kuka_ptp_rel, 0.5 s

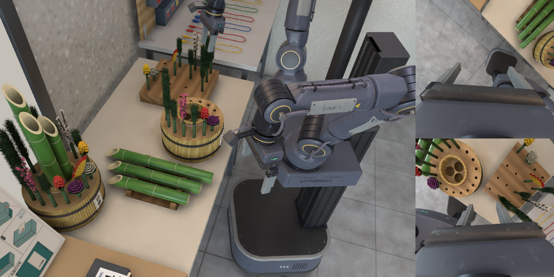R joints 19 -3 22 110 -17 65 -15, 380 -252 355, 16 7 -98, 38 -93 -1, 52. L joints -23 -15 -31 95 -28 92 5, 295 403 433, 3 1 -100, 26 -97 0, 110. Torso joints 526. Base. Camera 465 936 1142, -6 -67 -74, -100 5 3

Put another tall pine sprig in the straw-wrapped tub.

R: PTP_REL {A1 6.18, A2 1.56, A3 -9.24, A4 -3.62, A5 3.22, A6 -1.07, A7 -23.20}
